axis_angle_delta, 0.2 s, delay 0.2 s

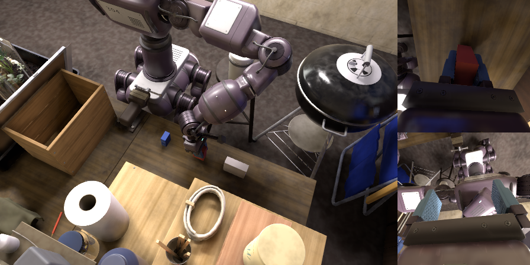R 382 74 633, 0 0 -100, 0 -100 0, 94. L 505 465 52, 0 27 -96, 100 -1 0, 28. Camera 948 637 995, -47 -19 -86, -42 91 2

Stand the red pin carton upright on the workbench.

right position: 0.0 0.0 0.0
left position: 0.0 0.0 -1.0; gripper: 0.0
